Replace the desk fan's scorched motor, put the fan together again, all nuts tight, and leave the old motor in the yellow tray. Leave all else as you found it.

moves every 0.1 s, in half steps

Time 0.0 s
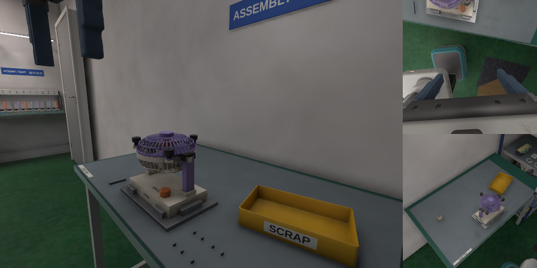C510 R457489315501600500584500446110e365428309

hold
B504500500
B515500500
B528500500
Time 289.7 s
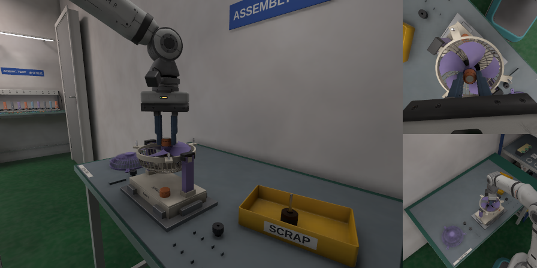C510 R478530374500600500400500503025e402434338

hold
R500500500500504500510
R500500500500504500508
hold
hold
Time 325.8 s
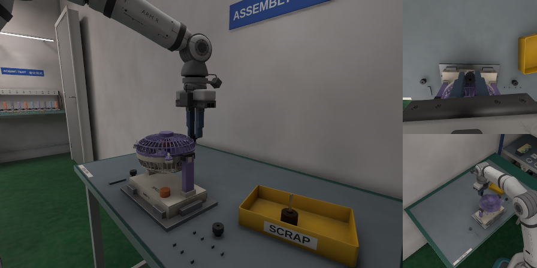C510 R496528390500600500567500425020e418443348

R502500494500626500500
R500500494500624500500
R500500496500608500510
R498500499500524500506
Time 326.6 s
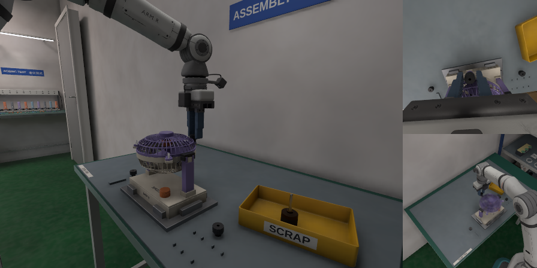C510 R496528389500600500567500426026e418443348

R496500505500376500500
R497500503500376500500
R496498500500392500484
R498498499500474500500
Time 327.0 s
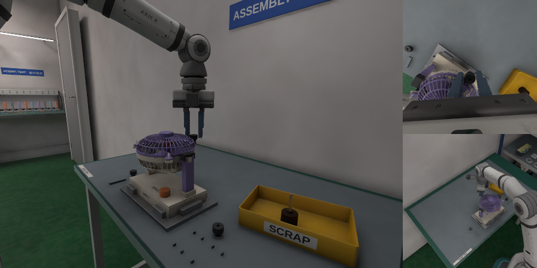C510 R495528390500600500600500495022e417443348

R503500499500566500500
R505500498500614500500
R505500498500624500500
R503500497500624500500
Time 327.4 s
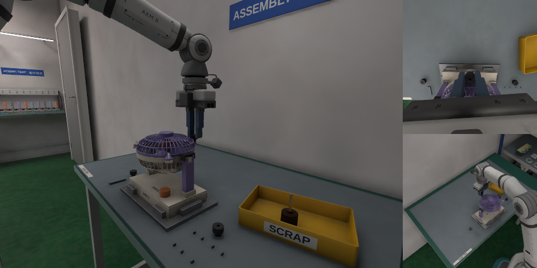C510 R496528389500600500566500425020e418443348

R504500495500624500500
R502500494498624499500
R502500496498608499510
R501500498500526500506
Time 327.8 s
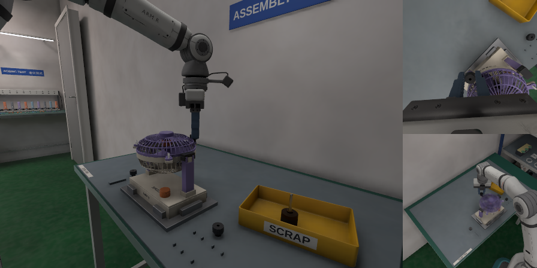C510 R496528389500600500494500400026e418443348

R499500502500434500500
R498500504500386500500
R498500506500376500500
R496500505500376500500
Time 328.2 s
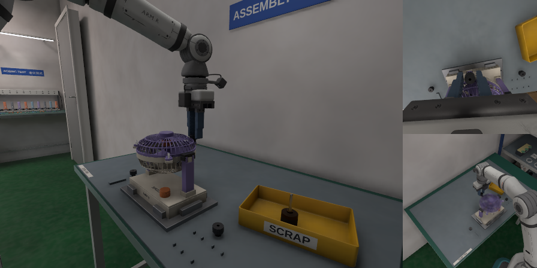C510 R496528389500600500567500426026e418443348

R497500503500376500500
R495498502500376500500
R496498500500392500484
R497500501500474500500
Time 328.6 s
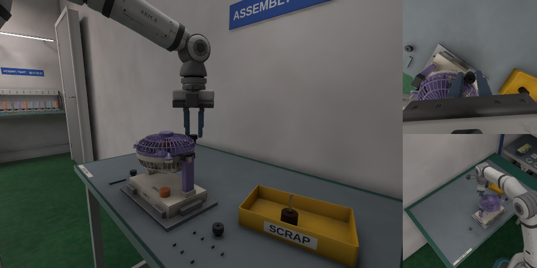C510 R495528390500600500600500495023e417443348

R503500499500566500500
R505500498500614500500
R505500498500624500500
R503500497500626500500
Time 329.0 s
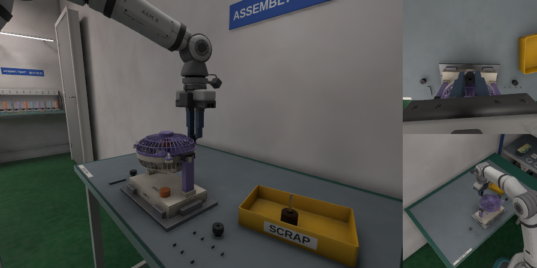C510 R496528389500600500566500425020e418443348

R504500495500626500500
R502500494500624500500
R502500496498608499510
R501500498500524500506
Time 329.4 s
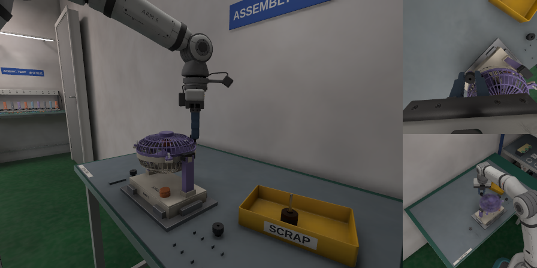C510 R496528389500600500494500400020e418443348

R499500502500434500500
R498500504500386500500
R498500506500376500500
R498500506500376500500
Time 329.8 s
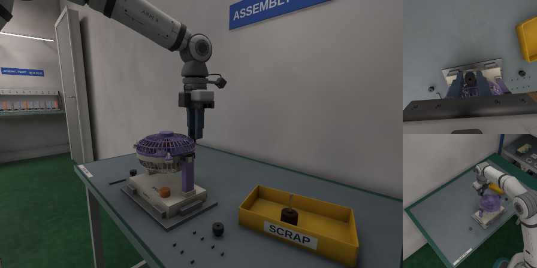C510 R496528389500600500567500426026e418443348

R497500503500376500500
R495500502500376500500
R496498500500392500484
R497498501500474500500
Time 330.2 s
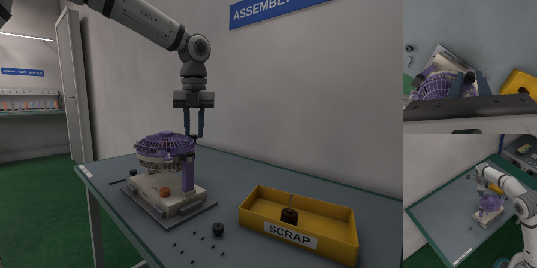C510 R495528390500600500600500494026e417443348

R503500499500566500500
R505500498500614500500
R503500497500624500500
R504500495498624499500
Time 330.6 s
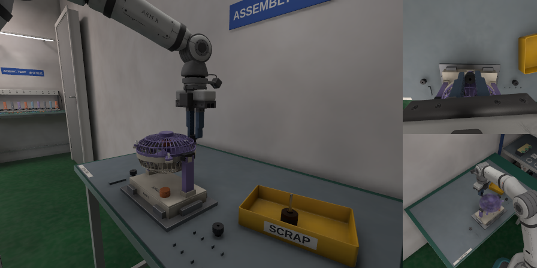C510 R496528389500600500566500425021e418443348

R502500494498624499500
R502500494500624500500
R500500494498616499500
R500500496498576499500
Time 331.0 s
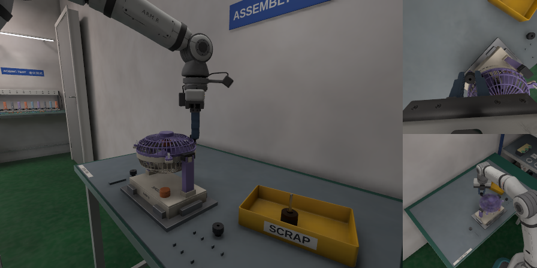C510 R496528388500600500489500401021e418443348

hold
R500500500
hold
R500500500500492500510
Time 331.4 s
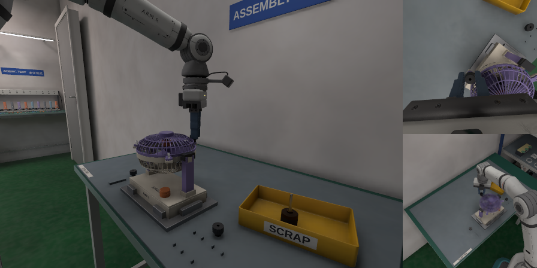C510 R496528388500600500484500401021e418443348

R499500502500450500505
R500500504500404500500
R500500506500382500500
R498500504500378500500
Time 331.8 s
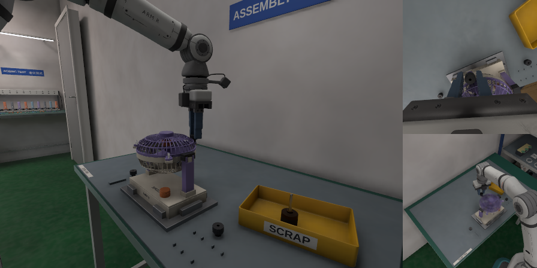C510 R496528389500600500548500413026e418443348

R497500503500376500500
R495500502500374500500
R495500502500374500500
R495498502500392500485
